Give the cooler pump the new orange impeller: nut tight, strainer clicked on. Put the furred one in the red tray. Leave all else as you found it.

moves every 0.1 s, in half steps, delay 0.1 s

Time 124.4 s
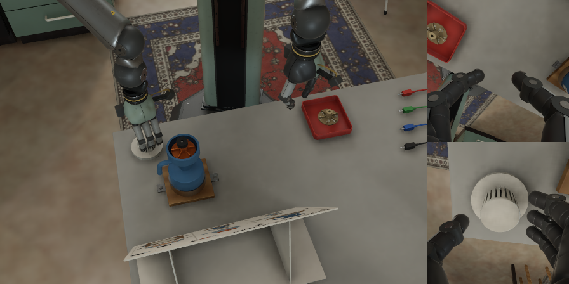C554 R443766453500600500543500410066t500457645i523541647m500541647r477541647e393654492 L540723444500600500425500434031t500525645i523398629m500477646r477400632e600635486

R503526501498500501500t500500499i500499500m500499500r500499500
Rt500502500i500498500m500498500r500498500
Rm500499500
hold
Rt500504500i500496500m500496500r500496500
Rt500507500i500493500m500492500r500493500
Rt500510500i500490500m500490500r500490500
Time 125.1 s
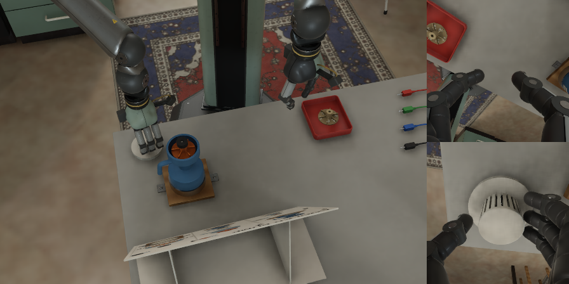C554 R443770453500600500543500410057t500462645i523536647m500537647r477536647e394658491 L540723444500600500425500434031t500525645i523398629m500477646r477400632e600635486

Rt500505500i500497500m500497500r500497500
Rt500509498i500495499m500496499r500496499
Rt500521493i500490497m500488497r500491497
Rt500531488i500484496m500481495r500484496
Rt500529488i500487496m500478494r500486496
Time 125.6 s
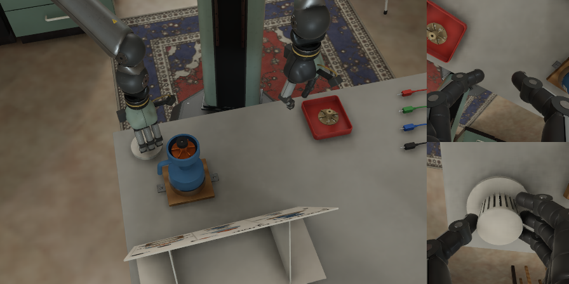C554 R443770453500600500543500410044t500471644i523526646m500533647r477527646e394658491 L540723444500600500425500434031t500525645i523398629m500477646r477400632e600635486

Rt500530488i500489497m500472493r500483496
Ri500489497m500472492
Rt500528488
Rt500527489i500491498m500474493
R501498502t500526490i500492498m500475493r500486496
R503480501t500525491
